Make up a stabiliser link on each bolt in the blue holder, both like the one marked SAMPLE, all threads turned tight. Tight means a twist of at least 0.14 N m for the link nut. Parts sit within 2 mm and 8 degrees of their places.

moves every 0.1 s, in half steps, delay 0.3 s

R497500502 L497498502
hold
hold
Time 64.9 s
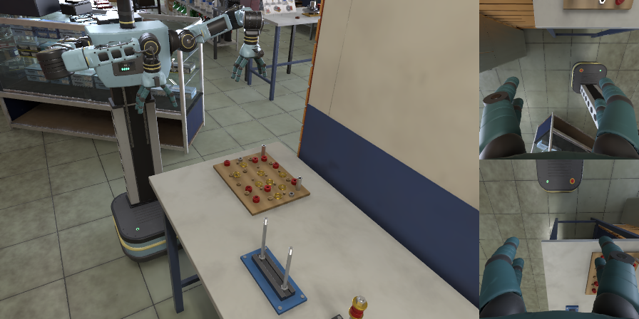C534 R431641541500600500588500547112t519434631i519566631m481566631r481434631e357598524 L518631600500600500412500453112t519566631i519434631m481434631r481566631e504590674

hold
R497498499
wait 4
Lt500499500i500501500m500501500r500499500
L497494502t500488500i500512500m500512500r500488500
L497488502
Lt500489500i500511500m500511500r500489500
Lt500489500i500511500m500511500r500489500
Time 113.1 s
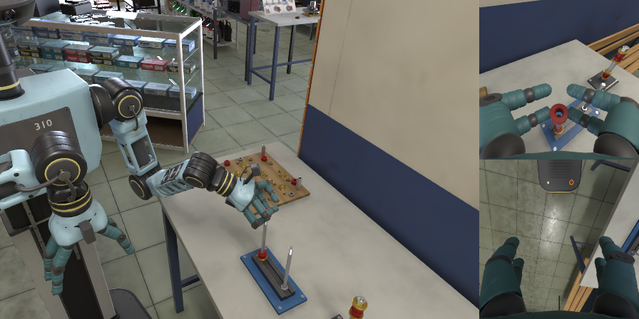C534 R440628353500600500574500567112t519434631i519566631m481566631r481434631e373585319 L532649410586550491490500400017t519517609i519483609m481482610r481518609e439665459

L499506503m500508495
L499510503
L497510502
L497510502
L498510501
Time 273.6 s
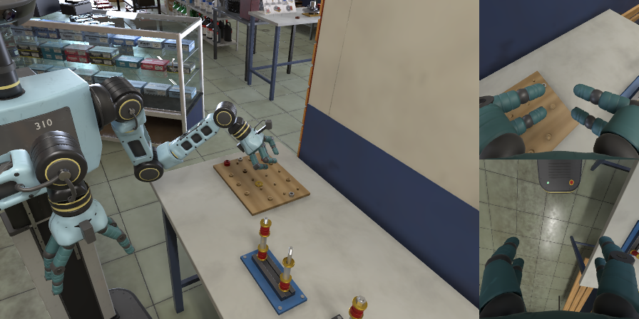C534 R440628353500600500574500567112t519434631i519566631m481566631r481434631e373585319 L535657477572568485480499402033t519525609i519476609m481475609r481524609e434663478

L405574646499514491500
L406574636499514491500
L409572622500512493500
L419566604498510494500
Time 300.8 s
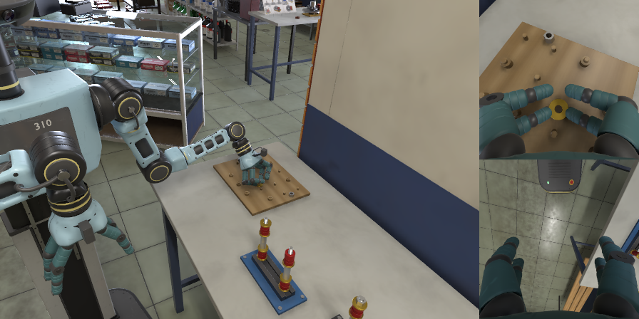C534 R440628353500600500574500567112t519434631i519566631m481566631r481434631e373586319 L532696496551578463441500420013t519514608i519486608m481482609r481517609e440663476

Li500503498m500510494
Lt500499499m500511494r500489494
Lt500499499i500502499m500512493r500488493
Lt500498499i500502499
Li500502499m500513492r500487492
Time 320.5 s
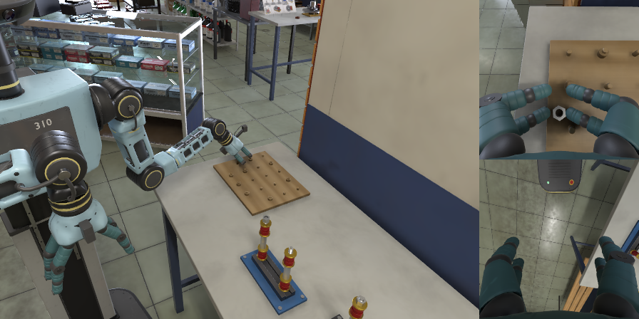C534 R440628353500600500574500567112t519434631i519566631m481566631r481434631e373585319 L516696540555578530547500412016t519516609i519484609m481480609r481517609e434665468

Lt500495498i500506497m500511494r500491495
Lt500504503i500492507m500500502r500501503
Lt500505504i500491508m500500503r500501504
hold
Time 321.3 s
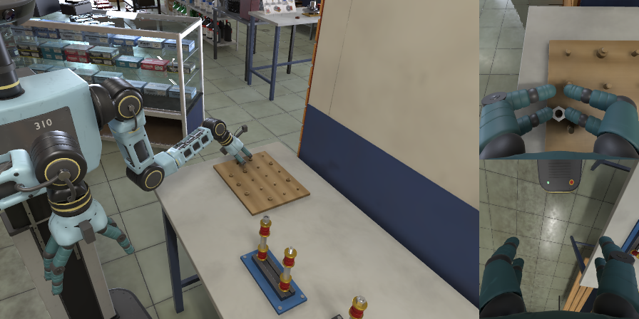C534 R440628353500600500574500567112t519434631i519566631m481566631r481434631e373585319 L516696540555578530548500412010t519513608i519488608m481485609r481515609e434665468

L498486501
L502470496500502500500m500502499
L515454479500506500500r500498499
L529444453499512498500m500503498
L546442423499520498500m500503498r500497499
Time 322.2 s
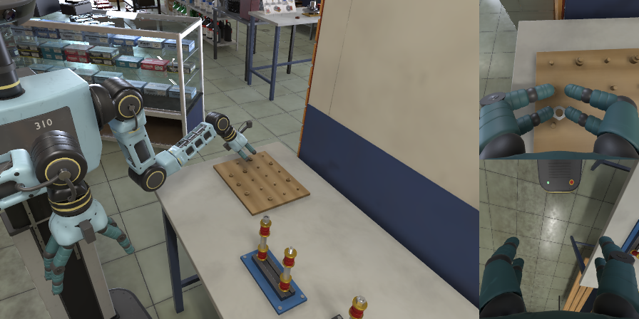C534 R440628353500600500574500567112t519434631i519566631m481566631r481434631e373585319 L521687532557578526541500409011t519514609i519486609m481485610r481515611e436665467

L570444346499542498500r500497497
L565444342499542498500
L561446338497542499500r500496497
L554446335497542499500e537492479
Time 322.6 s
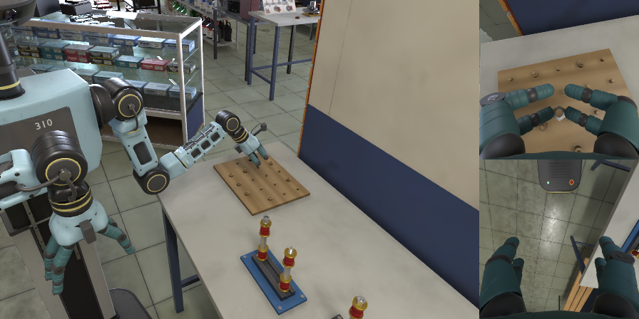C534 R440628353500600500574500567112t519434631i519566631m481566631r481434631e373585319 L535678508561578514521501402011t519514609i519486609m481486609r481515610e441665463

L547448335500544500500m500503498
L540450332499544498500
L534452329499544498500r500496498
L525452327497544499500
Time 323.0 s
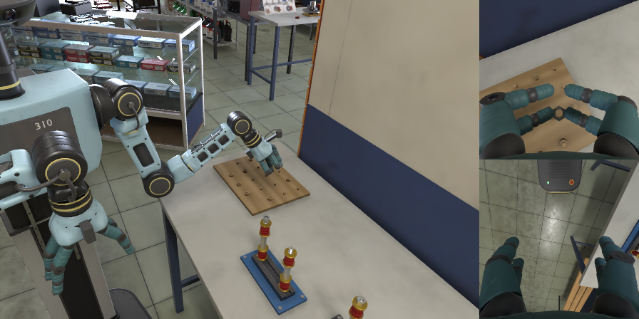C534 R440628353500600500574500567112t519434631i519566631m481566631r481434631e373585319 L543671485563578501502500400011t519514609i519486609m481485609r481515609e445664460

L520452326497544499500m500504498
L513454326498544501500
L507456325500544500500r500496498
L500458325499544498500
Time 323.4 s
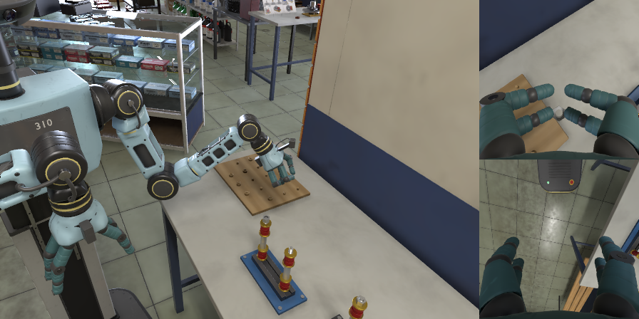C534 R440628353500600500574500567112t519434631i519566631m481566631r481434631e373585319 L549662455561578485476500403011t519514609i519486609m481485609r481515609e452662454

L493460325499544498500
L484462323497542499500r500495498
L479464326497542499500e527474450
L474468332497540499500m500504497e524474452
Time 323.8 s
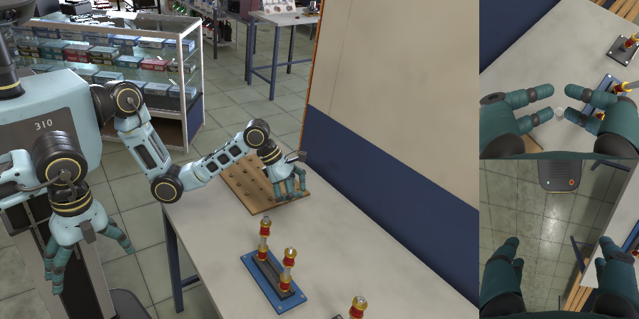C534 R440628353500600500574500567112t519434631i519566631m481566631r481434631e373585319 L550657431557578473457500410011t519514609i519486609m481486609r481515609e457659449

L471474346499538498500
L471482365499532498500m500505497
L473490387500528500500
L476500413498522501500r500495497
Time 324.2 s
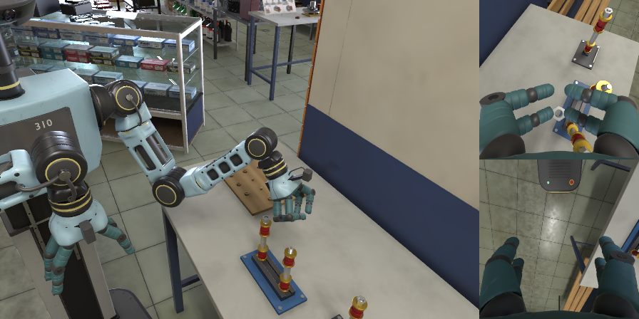C534 R440628353500600500574500567112t519434631i519566631m481566631r481434631e373585319 L548652403550578461439500421011t519514609i519486609m481485609r481514609e461656441

L480506439498516501500
L487508465
hold
hold
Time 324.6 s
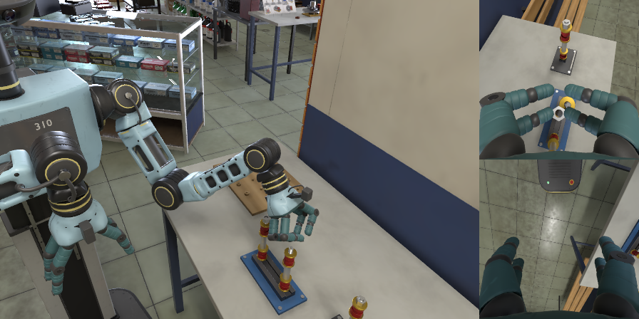C534 R440628353500600500574500567112t519434631i519566631m481566631r481434631e373585319 L544651386543578455428500431011t519514609i519486609m481485609r481514609e462653435

L496500498
hold
hold
Lm500506497r500495496
L498500501
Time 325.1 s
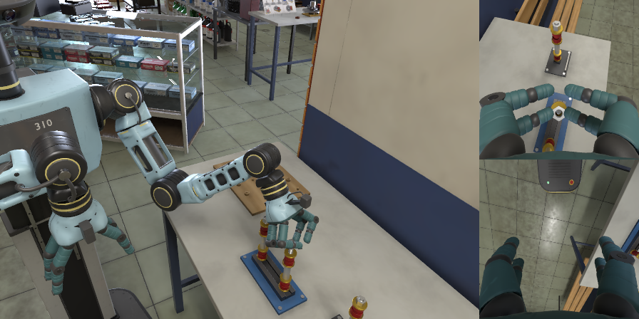C534 R440628353500600500574500567112t519434631i519566631m481566631r481434631e373585319 L543652382542578453426500433011t519514609i519486609m481485609r481514609e462652434

L498504501
L498508501
L498508501
L498510501
L497510499r500495497
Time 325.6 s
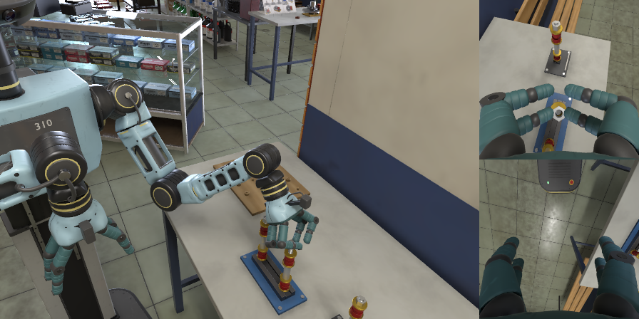C534 R440628353500600500574500567112t519434631i519566631m481566631r481434631e373585319 L543652382542578453426500433011t519514609i519486609m481486609r481514609e462653434

L497510499
L497512499
L498510501t500507500i500492500m500498498r500503498
Lm500496498r500504498
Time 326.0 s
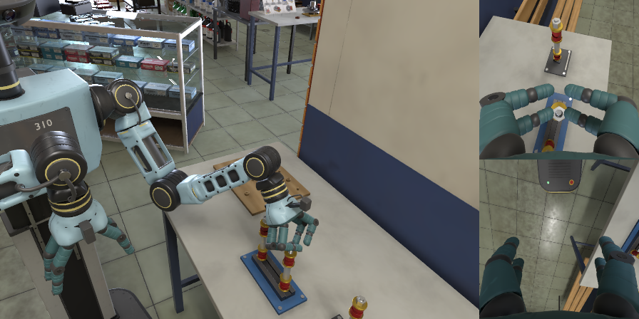C534 R440628353500600500574500567112t519434631i519566631m481566631r481434631e373585319 L543654382542578453426499433011t519514609i519486609m481486609r481514609e461653434

Lt500506500m500495498r500505498
Li500497500m500495499r500504499
Lm500496501r500504501
Lr500502502
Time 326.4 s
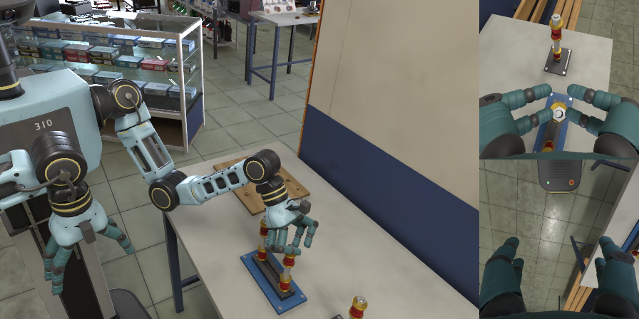C534 R440628353500600500574500567112t519434631i519566631m481566631r481434631e373585319 L543656382542578453426499433021t519519609i519482609m481484608r481516608e460654434

hold
Lm500499501
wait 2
L496488500503500501500
L497478499507500503500
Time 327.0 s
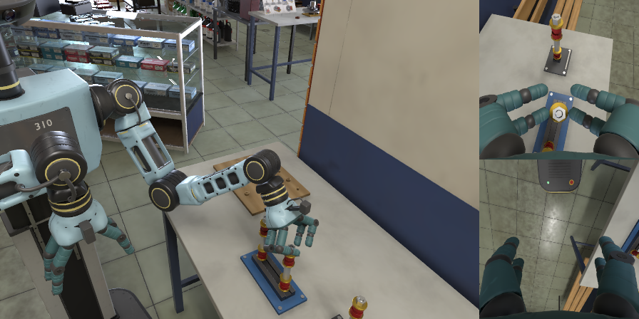C534 R440628353500600500574500567112t519434631i519566631m481566631r481434631e373585319 L543656382542578453426500433026t519521609i519479609m481479609r481521609e460654434

L497472499513500509500
L497472499517500515500
L497474499523500521500
L498478501525500524500
L499480503527500523500
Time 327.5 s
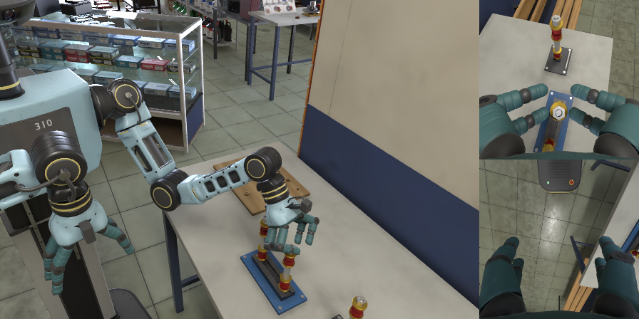C534 R440628353500600500574500567112t519434631i519566631m481566631r481434631e373585319 L543653382540581456426500433026t519521609i519479609m481479609r481521609e464651432

L497484502523500521500
L497486502518500517500
L497490502515500512500
hold
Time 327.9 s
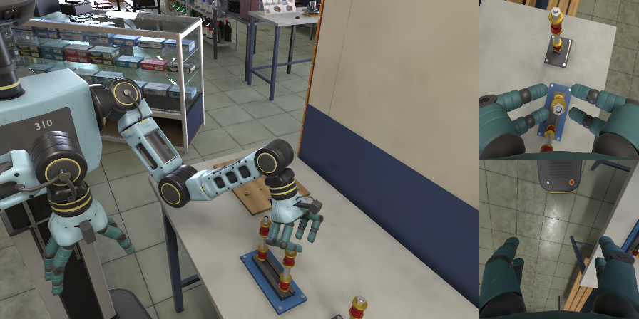C534 R440628353500600500574500567112t519434631i519566631m481566631r481434631e373585319 L543650382529590468426500433026t519521609i519479609m481479609r481521609e471643429

L497496502505500504500
hold
hold
hold
